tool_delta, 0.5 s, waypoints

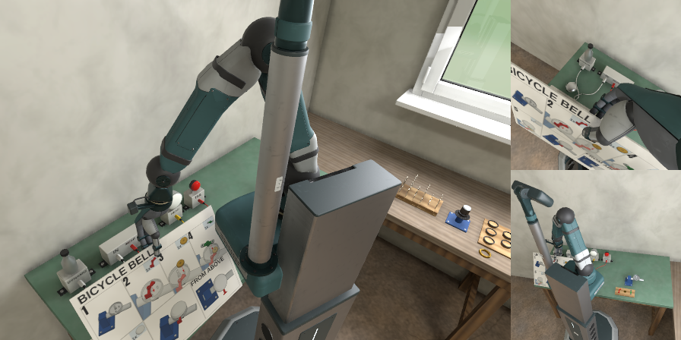R -207 702 539, 23 84 -48, -65 50 57, 26, tips 15 26 124, 21 67 125, 4 67 126. Camera 953, 5 61 79, 100 -9 0

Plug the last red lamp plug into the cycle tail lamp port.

R500500500500500500488t500506500i500493500m500492500
